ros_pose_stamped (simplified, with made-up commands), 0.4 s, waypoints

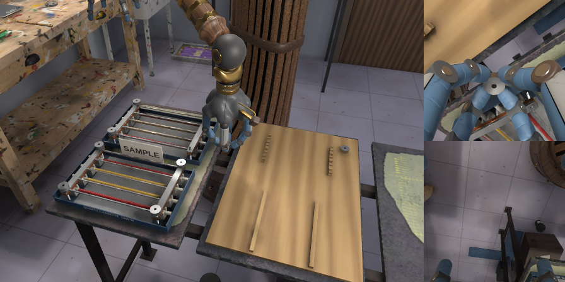R 462 -353 237, 0 0 -100, 0 100 0, 195, tips 0 -110 179, 109 0 179, 0 109 179, -109 0 179. L 560 490 102, 0 0 -100, 75 66 0, 20, tips 0 20 179, 20 0 178, 0 -20 179, -19 0 178. Camera 1049 1027 730, -48 -59 -65, -77 63 -1
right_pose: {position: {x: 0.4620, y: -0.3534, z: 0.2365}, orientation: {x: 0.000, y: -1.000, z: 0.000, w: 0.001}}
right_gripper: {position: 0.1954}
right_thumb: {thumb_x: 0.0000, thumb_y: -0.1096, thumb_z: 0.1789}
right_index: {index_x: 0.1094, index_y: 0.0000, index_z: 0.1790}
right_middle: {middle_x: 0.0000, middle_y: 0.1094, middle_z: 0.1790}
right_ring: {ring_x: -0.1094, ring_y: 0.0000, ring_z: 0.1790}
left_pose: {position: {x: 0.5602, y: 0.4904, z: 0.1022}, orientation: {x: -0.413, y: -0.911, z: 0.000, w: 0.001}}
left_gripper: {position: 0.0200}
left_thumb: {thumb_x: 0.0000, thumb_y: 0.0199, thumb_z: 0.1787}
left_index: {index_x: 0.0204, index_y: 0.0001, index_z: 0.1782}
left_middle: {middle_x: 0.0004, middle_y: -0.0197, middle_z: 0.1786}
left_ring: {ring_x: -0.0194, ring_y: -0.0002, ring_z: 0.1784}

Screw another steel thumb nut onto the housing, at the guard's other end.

right_pose: {position: {x: 0.4620, y: -0.3532, z: 0.2364}, orientation: {x: 0.000, y: -1.000, z: 0.000, w: 0.001}}
left_pose: {position: {x: 0.6123, y: 0.4195, z: 0.0978}, orientation: {x: -0.393, y: -0.920, z: 0.003, w: 0.001}}
left_gripper: {position: 0.0056}
left_thumb: {thumb_x: 0.0000, thumb_y: 0.0055, thumb_z: 0.1708}
left_index: {index_x: 0.0012, index_y: -0.0003, index_z: 0.1669}
left_middle: {middle_x: -0.0006, middle_y: 0.0003, middle_z: 0.1676}
left_ring: {ring_x: 0.0000, ring_y: 0.0004, ring_z: 0.1670}
